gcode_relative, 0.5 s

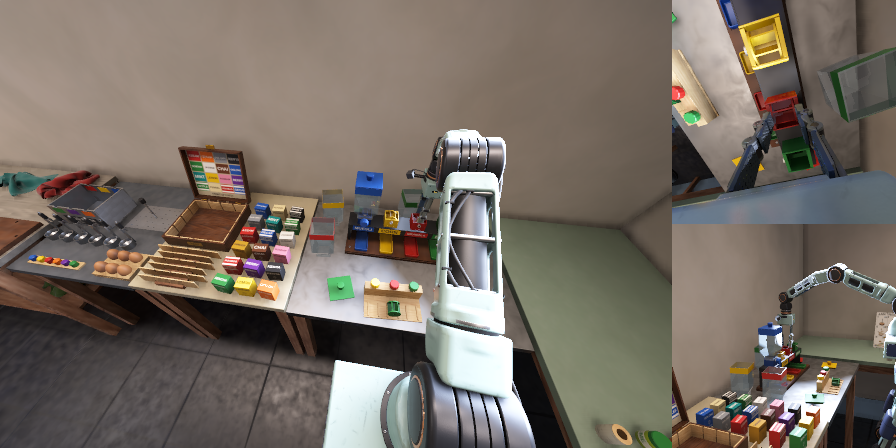R 677 -91 201, 0 0 -100, 100 0 0, 39. Base. Camera -2 147 831, 67 10 -74, 15 -99 0

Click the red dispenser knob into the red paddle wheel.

G91 G1 X-0.1 Y0.0 Z-0.4 A0.0 B0.0 C0.0 S49.6
